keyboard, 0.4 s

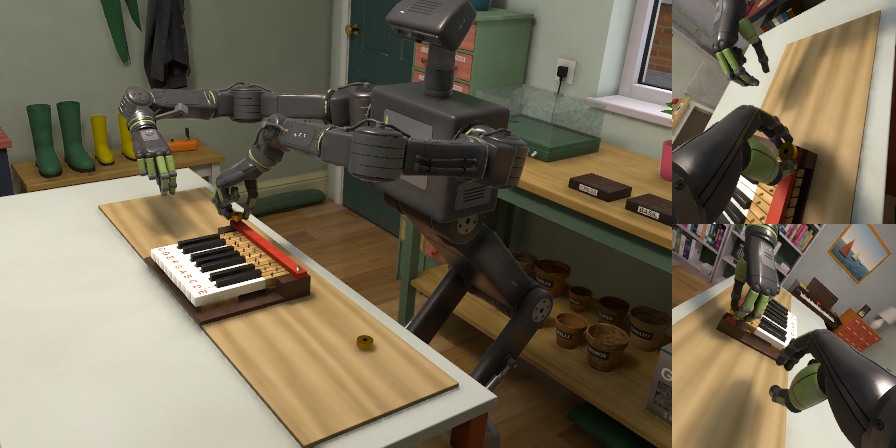R -363 557 1465, 15 96 -23, 44 -27 -85, 30, tips 15 24 124, 24 69 125, 6 69 125, -10 41 66, -22 39 60. L -195 589 1412, 0 100 -1, 97 0 -23, 20, tips 14 -29 124, 24 -65 126, 5 -64 125, -10 -43 56, -22 -41 51. Base. Camera 675, 1 40 92, 100 -4 0

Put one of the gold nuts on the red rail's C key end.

R> x1 L> e34 x15
